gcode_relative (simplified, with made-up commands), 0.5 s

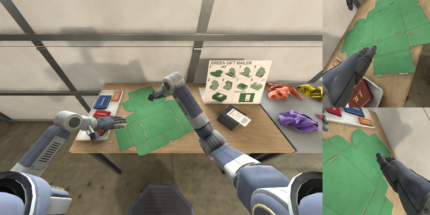R 564 -3 909, -3 -15 -99, 82 57 -11, 28, tips 55 104 74, 26 141 101, 5 153 102, -18 144 98, -40 123 85. L 411 281 835, -9 7 -99, -79 60 11, 30, tips 55 -104 75, 27 -143 97, 5 -153 102, -18 -145 97, -40 -123 85. Base. Head 0 49. Camera 111 2 1401, 66 0 -75, 0 -100 0

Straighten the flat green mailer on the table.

T1 G91 G1 X36.7 Y-93.6 Z-45.2 A1.1 B4.4 C15.6 S28.1
T2 G91 G1 X0.1 Y-0.1 Z0.3
